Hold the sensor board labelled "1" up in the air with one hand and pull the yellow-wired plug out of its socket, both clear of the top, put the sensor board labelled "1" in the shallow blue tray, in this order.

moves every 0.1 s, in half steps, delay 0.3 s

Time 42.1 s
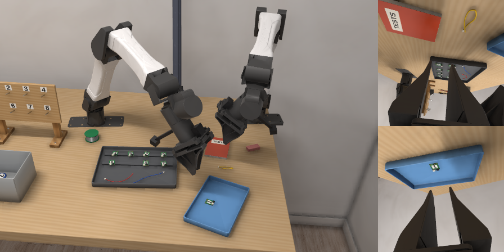C534 R513678459554578469540509591025 L535678497443581511484502401028

hold
hold
hold
hold
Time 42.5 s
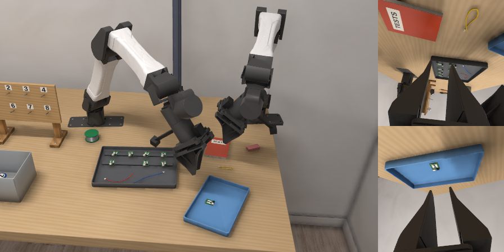C534 R513678459554578468540509591025 L535678497443581511484502401028

hold
hold
hold
hold
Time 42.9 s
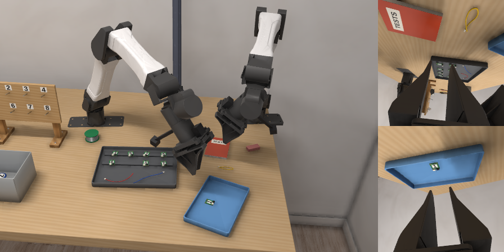C534 R513678459554578468540509591025 L535678497443581511484502401028

hold
hold
hold
hold
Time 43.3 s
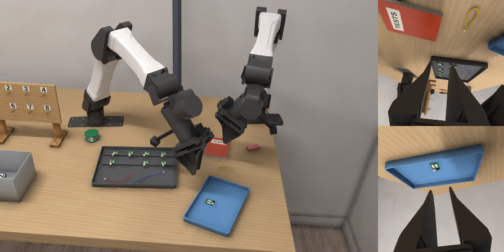C534 R513678459554578468540509591025 L535678497443581511484502401028

hold
hold
hold
hold
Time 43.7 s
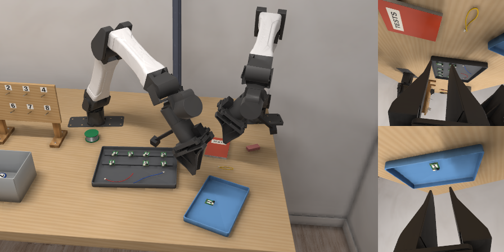C534 R513678459554578468540509591025 L535678497443581511484502401028

hold
hold
hold
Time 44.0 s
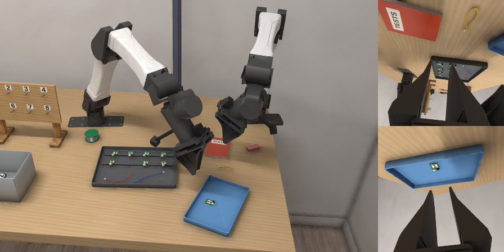C534 R513678459554578468540509591025 L535678497443581511484502401028

hold
hold
L496482496
done
